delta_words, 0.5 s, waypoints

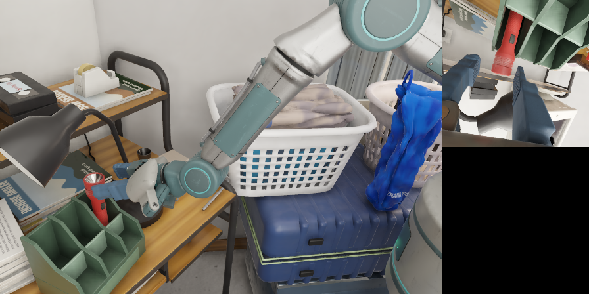R -229 471 556, -89 41 22, -25 0 -97, 63. Camera 685, 3 53 85, 100 -6 0

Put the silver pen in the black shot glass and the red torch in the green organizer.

R right 41 up 15 near 11 tipaway 0
